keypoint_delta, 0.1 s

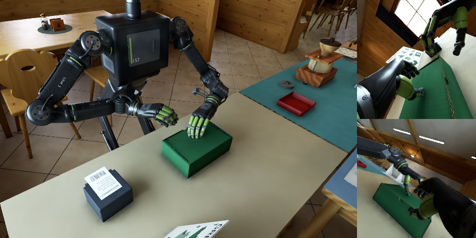R 3 618 768, 74 65 -15, 61 -75 -27, 46, tips 15 16 124, 21 78 125, 4 78 125, -12 79 121, -27 81 109. L 104 629 710, -18 85 -49, 54 50 68, 41, tips 15 -19 124, 21 -74 126, 4 -75 125, -13 -76 122, -27 -78 109. Base. Camera 1517, 4 62 79, 100 -6 0

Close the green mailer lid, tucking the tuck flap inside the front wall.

R500500500498504501503497498t500500500i500500500m500500500r500500500 L501503499501502503496498497t500504501i500500500m500500500r500501500l500500500 B500500500
